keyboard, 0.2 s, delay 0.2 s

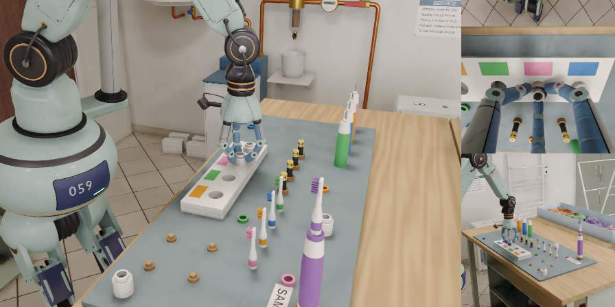R 20 431 891, -1 100 -1, 77 1 64, 25, tips 0 -20 146, 18 10 146, -17 10 146. Base. Camera 486, 0 43 90, 100 0 0

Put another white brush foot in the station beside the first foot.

> w1 x15 thumb 0 -4 1 index 4 2 2 middle -5 1 2
